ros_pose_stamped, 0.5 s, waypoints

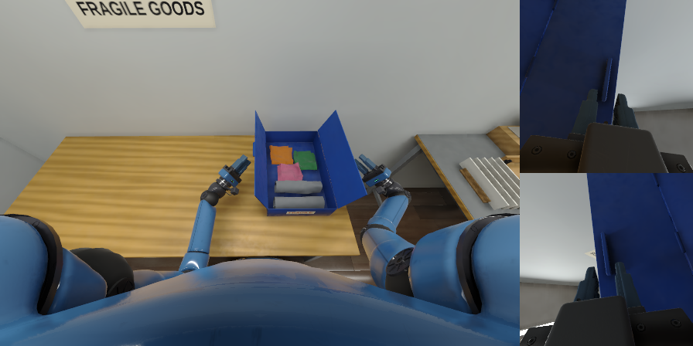R 556 -441 209, 71 66 24, 0 34 -94, 26. L 552 62 211, 71 -66 24, 0 34 94, 26. Base. Head 0 58. Camera 99 -1 830, 53 0 -85, 0 -100 0
right_pose: {position: {x: 0.5563, y: -0.4408, z: 0.2092}, orientation: {x: -0.531, y: 0.314, z: -0.220, w: 0.756}}
right_gripper: {position: 0.0260}
left_pose: {position: {x: 0.5524, y: 0.0623, z: 0.2112}, orientation: {x: 0.528, y: 0.315, z: 0.220, w: 0.757}}
left_gripper: {position: 0.0256}
base: {forward: 0.0000, left: 0.0000, turn_left: 0.000}
head: {pan: -0.001, tilt: 1.011}

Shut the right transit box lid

right_pose: {position: {x: 0.5876, y: -0.4107, z: 0.2199}, orientation: {x: -0.531, y: 0.315, z: -0.220, w: 0.755}}
left_pose: {position: {x: 0.5848, y: 0.0326, z: 0.2214}, orientation: {x: 0.529, y: 0.315, z: 0.220, w: 0.757}}
base: {forward: 0.0000, left: -0.0001, turn_left: 0.000}
